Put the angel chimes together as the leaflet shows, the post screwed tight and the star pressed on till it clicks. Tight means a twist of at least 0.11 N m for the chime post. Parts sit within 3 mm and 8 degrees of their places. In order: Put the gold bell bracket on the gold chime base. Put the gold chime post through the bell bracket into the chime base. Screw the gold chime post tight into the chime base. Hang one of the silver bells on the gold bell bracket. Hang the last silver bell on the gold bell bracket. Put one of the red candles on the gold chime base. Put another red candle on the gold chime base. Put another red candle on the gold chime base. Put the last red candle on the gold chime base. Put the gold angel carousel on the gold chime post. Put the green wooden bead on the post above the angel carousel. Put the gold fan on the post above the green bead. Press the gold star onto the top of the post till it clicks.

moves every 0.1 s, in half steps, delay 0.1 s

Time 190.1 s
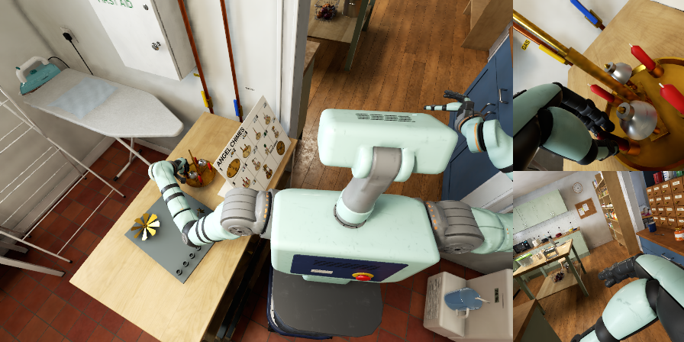C556 R631641403449537578583497556080t513490603i518589604m503590605e673647297 L399735409496599510477509403011t512474605i521452606m505448606e432702323

Lt500507499m500493499
hold
Li499497500
hold
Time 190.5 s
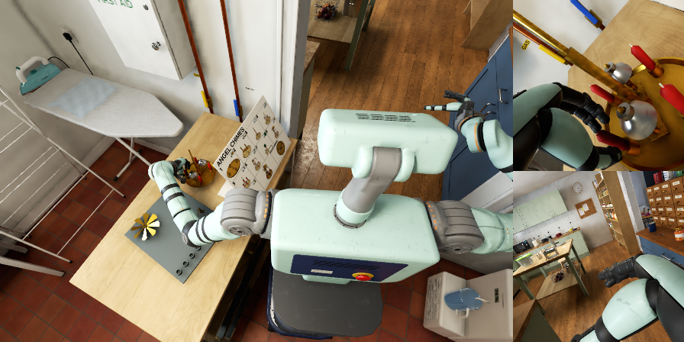C556 R631641403449537578583497556080t513490603i518589604m503590605e673647297 L399735409496599510477509403028t512481604i521440605m506440605e432702323

L500494498
L500476498
L501456494e493492496
L512446470501496502500
L523446442503492505500
